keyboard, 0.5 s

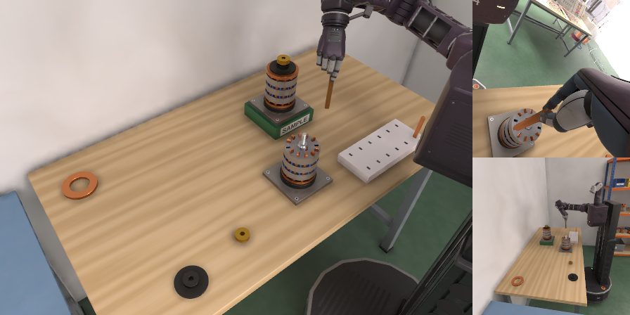R 240 559 823, 1 100 -5, -19 -5 -98, 0, tips 12 31 104, 14 44 106, 6 38 53, -9 36 47, -18 35 43. Base. Camera 891, 0 72 69, 100 0 0

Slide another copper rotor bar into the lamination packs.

> a85 f23 s46 k1 q12
